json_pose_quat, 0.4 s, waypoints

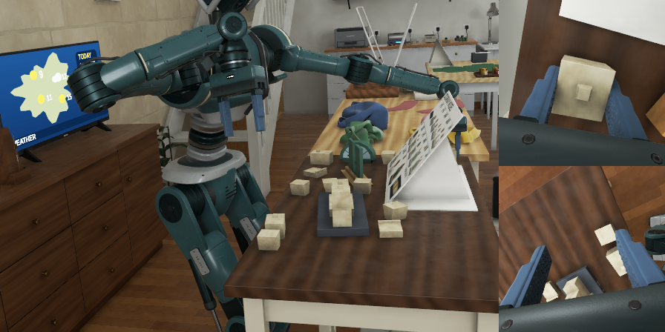R 304 -364 289, 19 -19 -96, -98 -1 -19, 66. L 534 523 24, 8 -24 -97, -95 -30 0, 43. Base. Camera 914 -1365 522, -50 83 -26, 86 50 -7
{"right": {"position": [0.304, -0.364, 0.289], "rotation": [0.001, 0.698, -0.703, 0.133], "gripper": 0.066}, "left": {"position": [0.534, 0.523, 0.024], "rotation": [0.075, 0.800, -0.585, 0.105], "gripper": 0.043}, "base": [0.000, 0.000, 0.000]}

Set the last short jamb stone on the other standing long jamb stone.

{"right": {"position": [0.303, -0.364, 0.289]}, "left": {"position": [0.451, 0.499, 0.140], "rotation": [0.072, 0.801, -0.585, 0.104], "gripper": 0.035}}
